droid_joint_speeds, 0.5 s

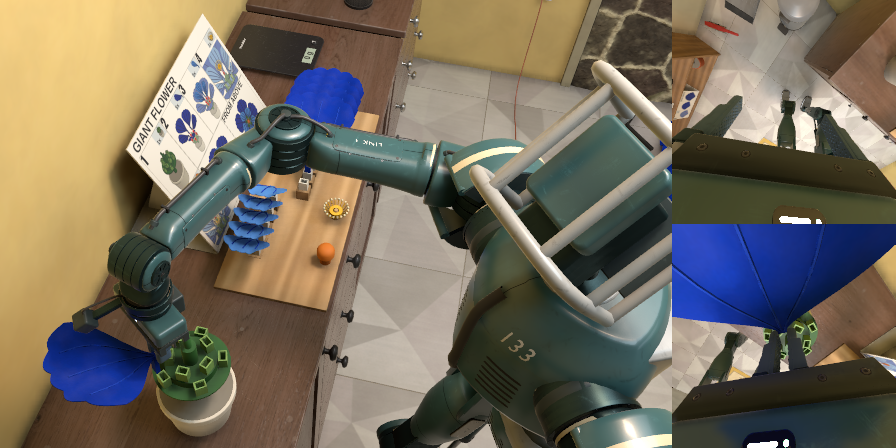R joints 96 26 -90 73 95 -93 18, 556 -133 265, 2 2 -100, 49 -87 -1, 11. L joints 104 56 -90 114 -78 97 -122, 407 235 298, 0 0 -100, 0 -100 0, 110. Torso joints 441. Base. Camera 467 447 1242, -17 -61 -78, -98 21 5

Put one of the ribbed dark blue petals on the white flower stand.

[-0.02, 0.01, -0.01, 0.01, -0.01, 0.00, 0.02, 0.92, 0.00, 0.00, 0.00, 0.00, 0.00, 0.00, 0.00, 0.00, 0.000, 0.000, 0.000, 0.000]
